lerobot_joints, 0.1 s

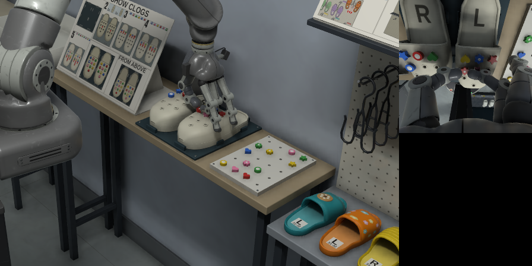R joints -32 40 -29 106 15 48 57, 587 91 73, 0 0 -100, 15 -99 0, 10, tips 0 -19 158, 30 100 173, 0 14 160, -30 100 174. Torso joints 775. Camera -350 -1234 941, 50 71 -50, 83 -56 4
{"j1.pos": -32.3, "j2.pos": 40.2, "j3.pos": -28.6, "j4.pos": 105.5, "j5.pos": 15.3, "j6.pos": 48.2, "j7.pos": 56.9, "grip.pos": 7, "thumb_x.pos": 0.0, "thumb_y.pos": -19.2, "thumb_z.pos": 158.3, "index_x.pos": 30.3, "index_y.pos": 100.3, "index_z.pos": 173.5, "middle_x.pos": 0.0, "middle_y.pos": 14.3, "middle_z.pos": 160.0, "ring_x.pos": -30.3, "ring_y.pos": 99.9, "ring_z.pos": 173.6, "t1.pos": 774.6}

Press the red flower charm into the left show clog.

{"j1.pos": -32.3, "j2.pos": 40.2, "j3.pos": -28.6, "j4.pos": 105.5, "j5.pos": 15.4, "j6.pos": 48.1, "j7.pos": 56.9, "grip.pos": 10, "thumb_x.pos": 0.0, "thumb_y.pos": -21.7, "thumb_z.pos": 158.3, "index_x.pos": 30.3, "index_y.pos": 101.2, "index_z.pos": 173.3, "middle_x.pos": 0.0, "middle_y.pos": 17.8, "middle_z.pos": 160.0, "ring_x.pos": -30.3, "ring_y.pos": 100.0, "ring_z.pos": 173.5, "t1.pos": 774.5}
